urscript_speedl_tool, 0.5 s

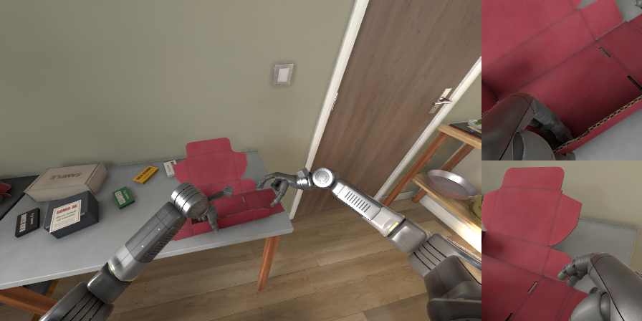R 107 537 452, -61 76 -23, -42 -5 91, 78, tips 15 0 125, 24 93 125, 6 93 125, -10 40 66, -21 39 59. L -83 576 340, 27 93 -25, 20 -31 -93, 0, tips 15 -33 124, 23 -46 123, 5 -46 121, -10 -43 56, -22 -42 51. Base. Head -14 37. Camera 1390, 1 63 77, 100 -1 0

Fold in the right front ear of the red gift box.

speedl(in_tool([0.036, -0.069, 0.047, -0.18, 0.15, 0.26]), a=5) # right
rq_move(83) # right
set_thumb([0.000, 0.011, 0.000]) # right
set_index([0.000, -0.007, 0.000]) # right
set_middle([0.001, -0.007, 0.000]) # right
set_ring([0.000, 0.000, 0.000]) # right
set_little([0.000, 0.000, 0.000]) # right
speedl(in_tool([0.000, 0.001, 0.000, 0.00, 0.00, 0.00]), a=5) # left
rq_move(255) # left
set_thumb([0.000, 0.000, 0.000]) # left
set_index([0.000, 0.000, 0.000]) # left
set_middle([0.000, 0.000, 0.000]) # left
set_ring([0.000, 0.000, 0.000]) # left
set_little([0.000, 0.000, 0.000]) # left
set_base([0.000, 0.000, 0.000])
set_head([0.00, 0.00])
